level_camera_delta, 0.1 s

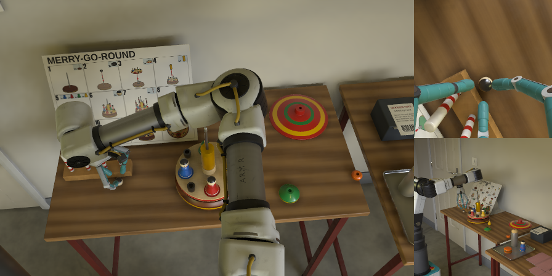R -303 932 541, 5 99 11, -80 11 -58, 29, tips 0 -21 200, 18 10 199, -18 11 199. Base. Camera 979, -4 81 58, 100 4 0

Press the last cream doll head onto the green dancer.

R499501500500500500501t500500500i500500500m500500500 B500500500
